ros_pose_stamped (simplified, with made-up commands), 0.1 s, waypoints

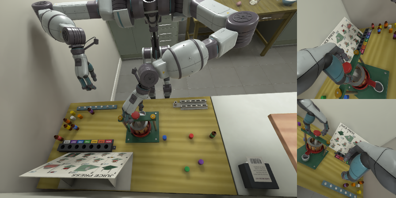R 539 -352 345, -1 0 -100, 100 -2 -1, 40, tips 21 28 153, 34 89 155, 9 88 154. L 706 -107 257, -1 -1 -100, -74 67 0, 59, tips 21 -18 153, 34 -98 155, 9 -98 155. Base. Camera 1045 54 899, -55 -12 -82, -2 99 -13
right_pose: {position: {x: 0.5387, y: -0.3519, z: 0.3450}, orientation: {x: -0.714, y: -0.701, z: 0.003, w: 0.003}}
right_gripper: {position: 0.0403}
right_thumb: {thumb_x: 0.0209, thumb_y: 0.0278, thumb_z: 0.1532}
right_index: {index_x: 0.0339, index_y: 0.0886, index_z: 0.1546}
right_middle: {middle_x: 0.0092, middle_y: 0.0883, middle_z: 0.1545}
left_pose: {position: {x: 0.7058, y: -0.1066, z: 0.2572}, orientation: {x: 0.404, y: -0.915, z: 0.003, w: 0.008}}
left_gripper: {position: 0.0593}
left_thumb: {thumb_x: 0.0211, thumb_y: -0.0183, thumb_z: 0.1529}
left_index: {index_x: 0.0342, index_y: -0.0976, index_z: 0.1548}
left_middle: {middle_x: 0.0086, middle_y: -0.0983, middle_z: 0.1547}
base: {forward: 0.0000, left: 0.0000, turn_left: 0.000}

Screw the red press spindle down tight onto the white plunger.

right_pose: {position: {x: 0.5392, y: -0.3522, z: 0.3456}, orientation: {x: -0.714, y: -0.700, z: 0.001, w: 0.002}}
right_gripper: {position: 0.0405}
right_thumb: {thumb_x: 0.0210, thumb_y: 0.0278, thumb_z: 0.1533}
right_index: {index_x: 0.0344, index_y: 0.0884, index_z: 0.1542}
left_pose: {position: {x: 0.7058, y: -0.1086, z: 0.2592}, orientation: {x: 0.682, y: -0.731, z: 0.004, w: 0.005}}
left_gripper: {position: 0.0596}
left_thumb: {thumb_x: 0.0212, thumb_y: -0.0183, thumb_z: 0.1530}
left_index: {index_x: 0.0342, index_y: -0.0978, index_z: 0.1548}
left_middle: {middle_x: 0.0086, middle_y: -0.0987, middle_z: 0.1547}
